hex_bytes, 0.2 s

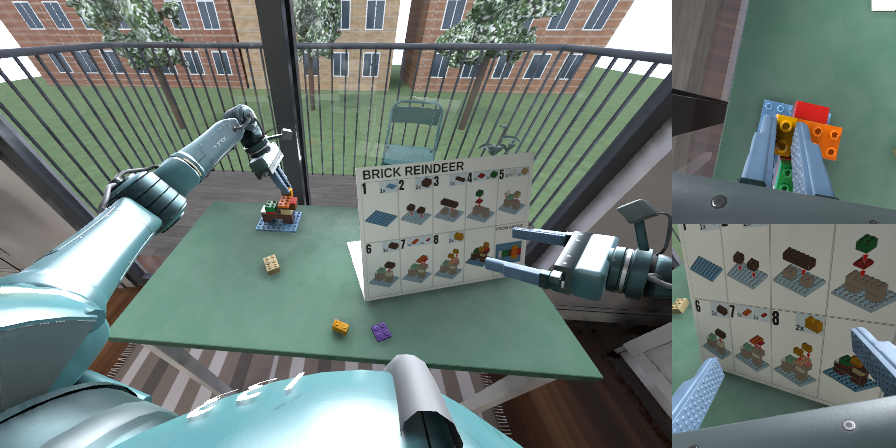R 316 307 278, -58 42 70, 77 0 64, 110. L -150 368 574, 41 91 -3, -8 0 -100, 14. Base. Camera 483, 0 67 75, 100 0 0

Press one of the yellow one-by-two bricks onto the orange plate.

8008008008008008000007F47F37FB800800800FFF800800800
